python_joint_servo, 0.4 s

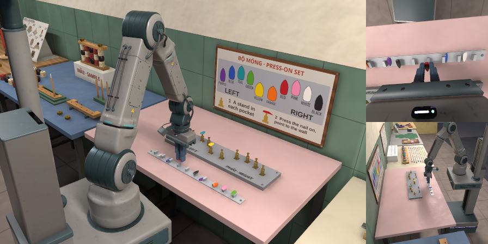R joints -25 24 -3 128 2 28 12, 416 145 864, 0 0 -100, -14 99 0, 12. Torso joints 500. Base. Camera -279 -731 1581, 56 69 -45, 78 -63 1
arm.servo_j([-0.433, 0.424, -0.053, 2.240, 0.044, 0.481, 0.203])
arm.gripper.move(0.012)
torso.move(0.500)
base.move(0.000, 0.000, 0.000)

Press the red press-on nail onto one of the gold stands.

arm.servo_j([-0.287, 0.460, -0.062, 2.031, 0.042, 0.656, 0.060])
arm.gripper.move(0.000)
